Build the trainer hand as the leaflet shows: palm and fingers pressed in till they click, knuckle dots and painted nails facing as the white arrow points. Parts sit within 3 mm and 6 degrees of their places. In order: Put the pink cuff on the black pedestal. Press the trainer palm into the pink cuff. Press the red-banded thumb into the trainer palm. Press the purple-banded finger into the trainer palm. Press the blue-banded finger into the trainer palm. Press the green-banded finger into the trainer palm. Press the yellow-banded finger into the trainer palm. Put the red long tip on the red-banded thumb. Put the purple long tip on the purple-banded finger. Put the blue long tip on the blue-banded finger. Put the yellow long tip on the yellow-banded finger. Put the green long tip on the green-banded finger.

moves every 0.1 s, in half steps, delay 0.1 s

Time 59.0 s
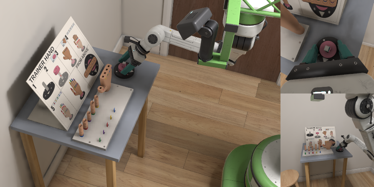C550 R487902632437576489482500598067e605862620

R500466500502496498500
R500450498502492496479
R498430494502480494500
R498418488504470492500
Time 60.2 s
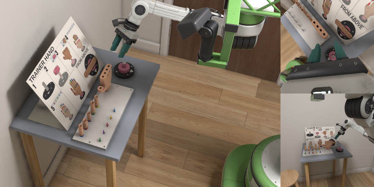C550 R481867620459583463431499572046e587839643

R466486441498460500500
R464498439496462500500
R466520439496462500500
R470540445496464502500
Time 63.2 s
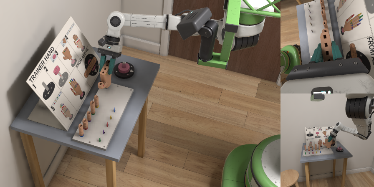C550 R470877601482581444405500531031e563836637

R546434569
R552446582
R557464590
R557480590
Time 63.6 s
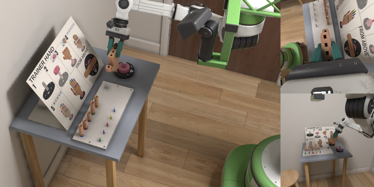C550 R480864616482581444405500531031e571831644

R548506573
R534526553
R517538529
R506538510
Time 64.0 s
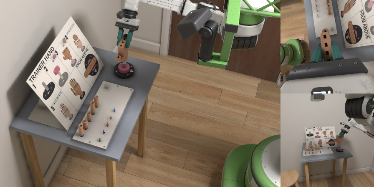C550 R489866630482581444405500531031e579830647

R502530500
R502518500
hold
R500502500
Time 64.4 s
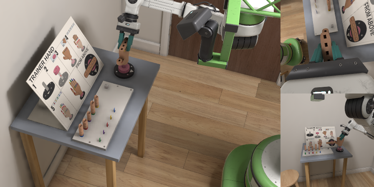C550 R489872631482581444405500531031e580832646

hold
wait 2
R498504500
R498510498
R498516498
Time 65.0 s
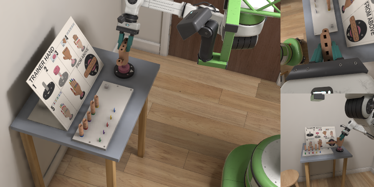C550 R489873631482581444405500531031e580832646

R500518500
R500512500
hold
hold
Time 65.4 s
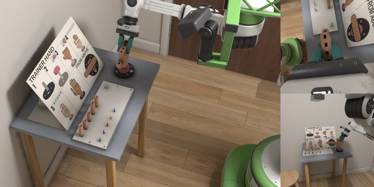C550 R489876631482581444405500531031e580834645

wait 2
R500510500
R500522500
R500526500
R502524500
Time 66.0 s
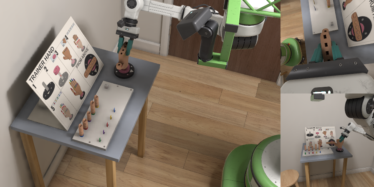C550 R489879631482581444405500531031e580834644

R502522500
R500522500
R500522498
hold
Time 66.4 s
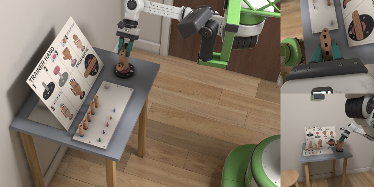C550 R489881631482581444405500531031e580835644

hold
hold
R500508498
R500496498
R500494498
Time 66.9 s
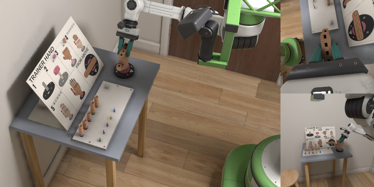C550 R489881631482581444405500531031e580835644

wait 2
R500498498498502500515
R500500498
R500500498500500500500
hold
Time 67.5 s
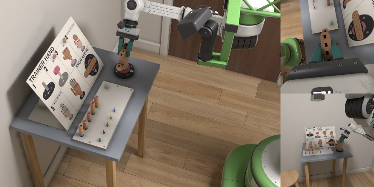C550 R489881631482581444405500531031e580835644

hold
hold
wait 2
R500492500
R500482500
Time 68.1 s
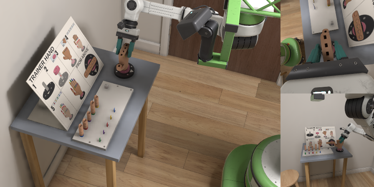C550 R489881630482581444405500531046e580835644

R500464502
R500448500e500488508
R500432498
R496428488500500500484
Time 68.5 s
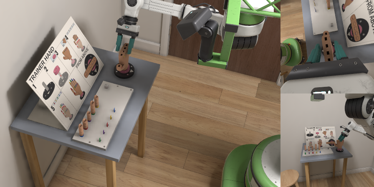C550 R489874631482581444405500531046e580833645

R483440461
R470462431498500500500
R461482409
R457496399
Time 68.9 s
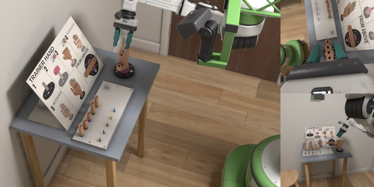C550 R485862623482581444405500531045e577830646

R455506395498500502500
R455512395
R457516397498500502500
R457520395
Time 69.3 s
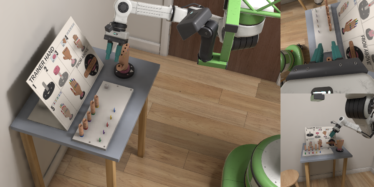C550 R476862601481580443405500531030e568832642

R455524397498500502500
R455526399e447518456
R457526399496502500500
R457530399
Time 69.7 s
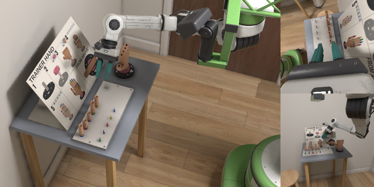C550 R467867580481579442405500531030e556835634

R457534401498500502500
R457538403
R459544405
R461552411
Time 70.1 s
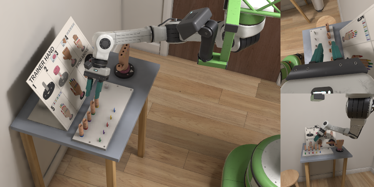C550 R458875558481578441405500531030e545838623

R470562431498502502500
R479566455
R489560480
R496546494
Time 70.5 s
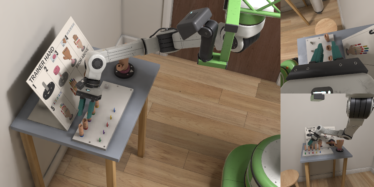C550 R451887543481578440405500531030e538841612

R500530500
R500518502
hold
hold
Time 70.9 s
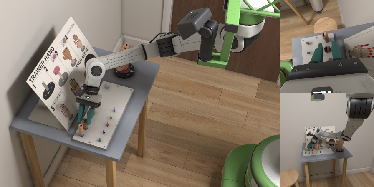C550 R451894542480578440405500531030e538843610

hold
R502500500
R502500500500500500481
hold
hold
